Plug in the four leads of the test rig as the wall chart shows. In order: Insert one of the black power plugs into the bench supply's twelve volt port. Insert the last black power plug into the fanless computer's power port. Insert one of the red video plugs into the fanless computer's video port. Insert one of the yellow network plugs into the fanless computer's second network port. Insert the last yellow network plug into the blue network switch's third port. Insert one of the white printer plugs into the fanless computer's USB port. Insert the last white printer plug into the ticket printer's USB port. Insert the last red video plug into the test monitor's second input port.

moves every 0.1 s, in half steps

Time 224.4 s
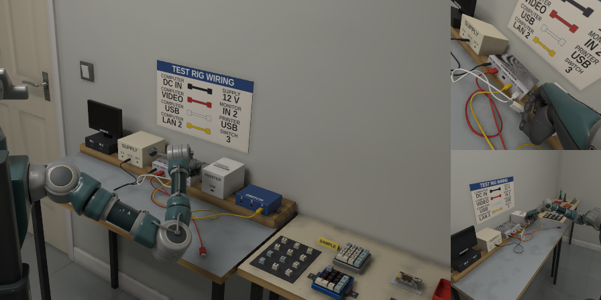C523 R476700642498598520527481595000t517539606i519552609m506544568r490541560l478540555e473691535

Rt503518488i505481485m500500499l501501499 B479482500
B485487500
Rt503519487i505480484 B492493500
hold
Rt503521486i505479483r500501499
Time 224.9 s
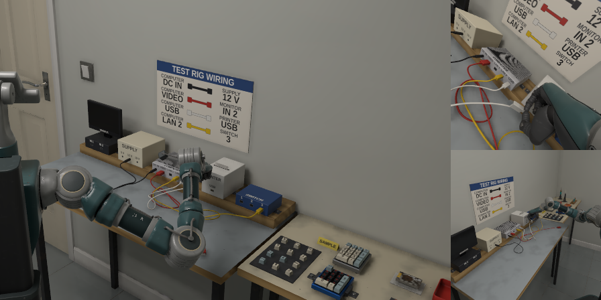C523 R484700637498598520527481595000t517539606i519552609m507544567r490541560l479541554e481691530

hold
Rt503521485i505479482m500501499
Rt504522484i506478481l500500499
hold
hold
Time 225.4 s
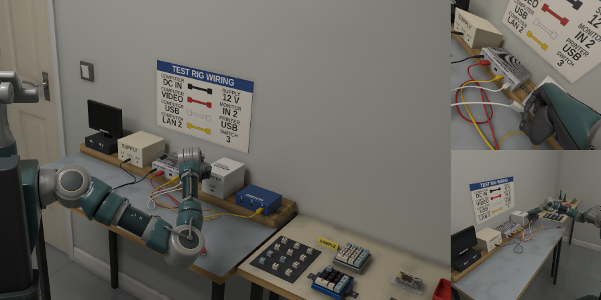C523 R484700638498598520527481595000t517539606i519552609m507545566r490542559l478541553e481691530

Rt504523483i506477480r500500499
hold
Rt504524482i506476479m500500499
hold
R498498498496506500500t504525481i506476478
R496498496490512503500t505526480i507475477
R493498492482522507500
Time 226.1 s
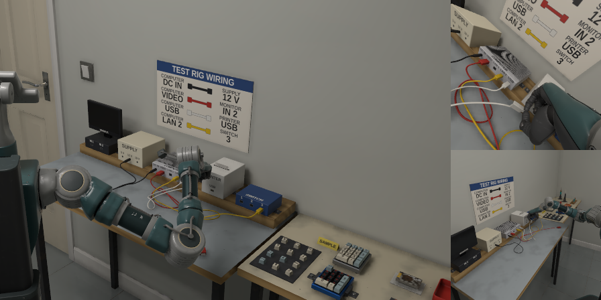C523 R484700637498598518529483594000t517539606i519552609m507545565r490542558l478541553e482690531

R491500489477530510500t505526479i507475476m500500499r500500499l500501499
R491500487471538514500
R491500485469542516500t505527478i507474475
R491498485469544520500
R493498484471544522500t505528477i507473474
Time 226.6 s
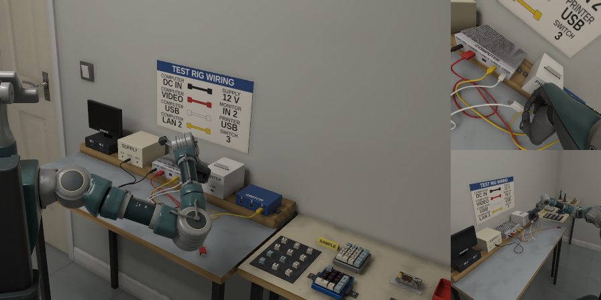C523 R481701633488599496558510581000t517539606i519552609m507545564r490542557l478542552e486682541

R495500482474544526500t505528476i507473473m500500499r500501499
R495500480474544528500e508474524
R495500480476544530500t506529475i508472471
R495502480480544529500
R494502478484544531500
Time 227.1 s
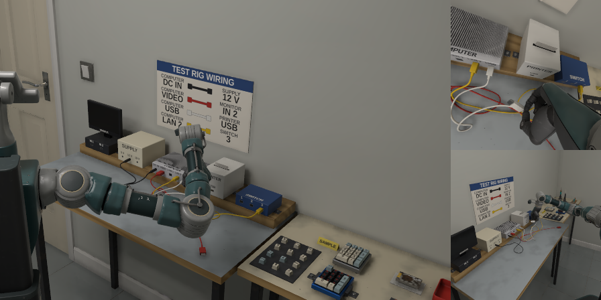C523 R479700628456589485578546542000t517540606i519553609m507545563r490543557l478542552e487676547

R494502476486544533500
R494502476488544535500e499506488
R492502476491544537500e499506480
R492502474495544536500e496516472
R492504474497544536500e493520462
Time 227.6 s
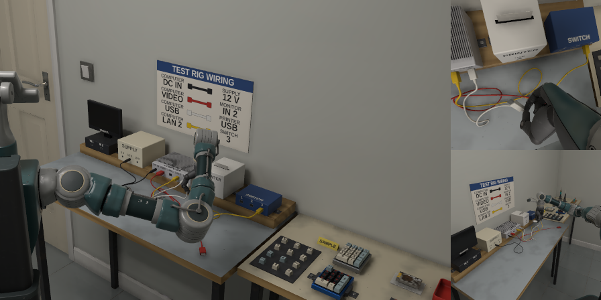C523 R477700623430571499571570508000t517541606i519553609m507545563r490543557l478542552e486680543

R492504472500544536500e491522453
R492504472504544536500e484534449
R492506472506544536500
R492508476508544535500
R497518486512542535500
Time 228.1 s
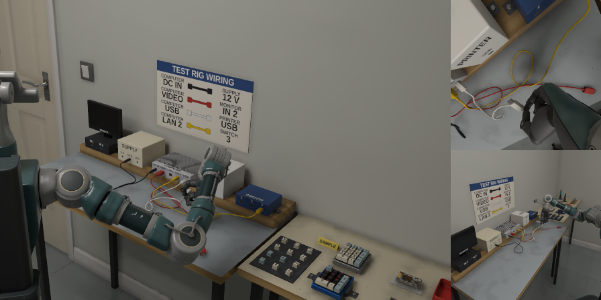C523 R474701617417541537539591486000t517541606i519553609m507545563r490543557l478542552e481690530

R504528496514540531500
R511532507512532523500
R511530517509522515500
R511522519507514510500
R509514513504508506500
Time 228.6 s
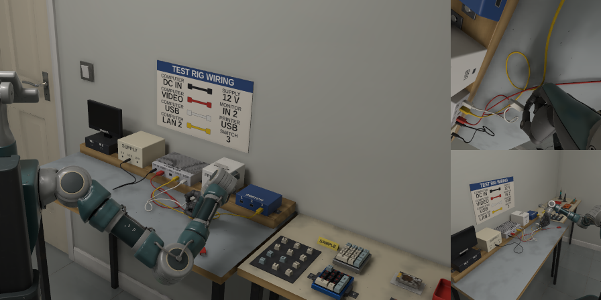C523 R477707620423521560517598488000t517541606i519554609m507545563r490543557l478542552e474702525

R505506508502504502500
R502502504
hold
hold
hold
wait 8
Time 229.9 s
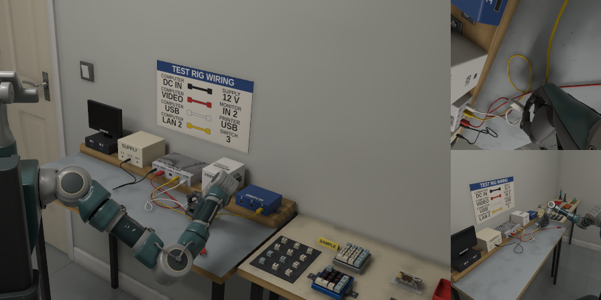C523 R478709621424519562515598489000t517541606i519554609m507545563r490543557l478542552e473702525

hold
hold
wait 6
R511502513498494504500
R524504530494484506500
R538504550493478509500
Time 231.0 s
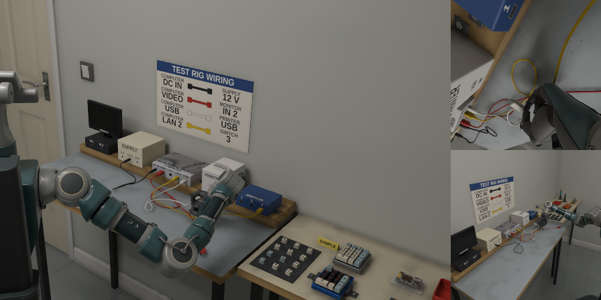C523 R482709625419518556513598487000t517541606i519554609m507545563r490543557l478542552e476700530

R542504555493478509500
R531502542
R518498523498496500500
R505498508
hold
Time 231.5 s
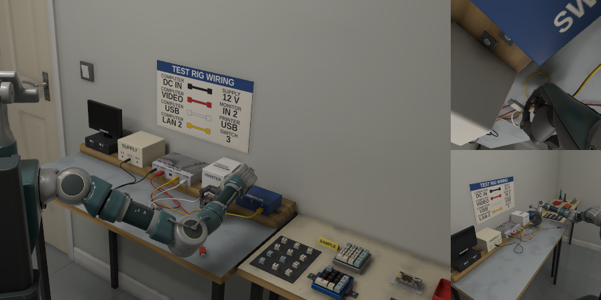C523 R488710633414516548511598485000t517541606i519554609m507545563r490543557l478542552e482691544

hold
hold
hold
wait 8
R507498512502500502500
R516498523502498504500
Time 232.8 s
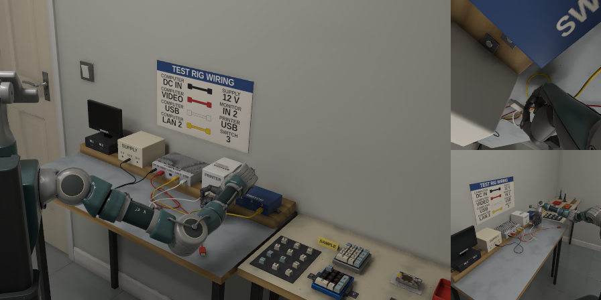C523 R489710635414515549510599486000t517541606i519554609m507545563r490543557l478542552e482691545

R515498521
R507498512
R502498506
R502498504
R504498506
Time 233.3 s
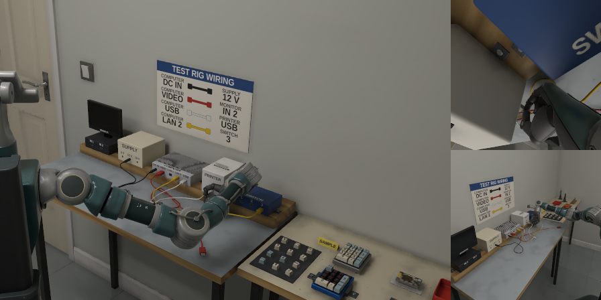C523 R491710638413514548509599486000t517541606i519554609m507545563r490543557l478542552e483688549

R505498510
R505498508
R502498506
hold
hold
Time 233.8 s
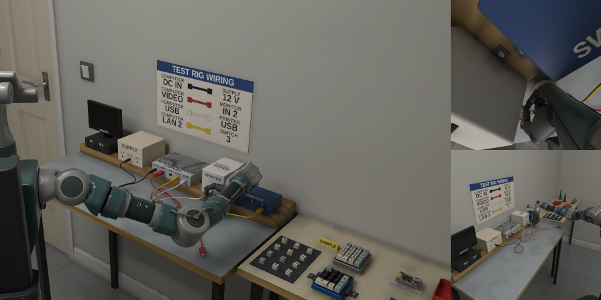C523 R492710638413514548509599486000t517541606i519554609m507545563r490543557l478542552e483687551

R505498510
R509496515500500500500
R509496517
R509496519
R507496518500500500500t507527474i509469470r499500499l500500499
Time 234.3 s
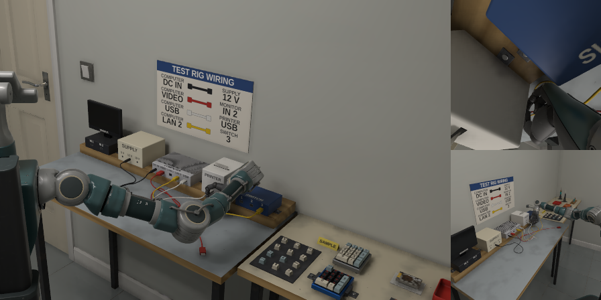C523 R493710640413514547509599486000t516542606i519555609m507545563r490543557l478542552e484685553

R507496516
R505498510
R500498502502502498500
R496500496
R493500492502502498500
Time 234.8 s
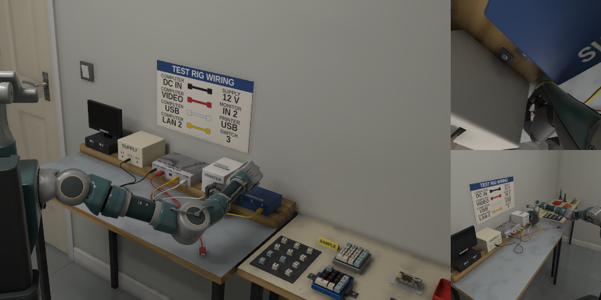C523 R492710640414515548509599486000t516542606i519555609m507545563r489543556l478542551e484686552

hold
hold
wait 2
R498498498t507527476i508470473
R500498500t505519483i506476480m500500502r500499502l501500501
Rt503503495i502494494m500500506r500499504l501499503
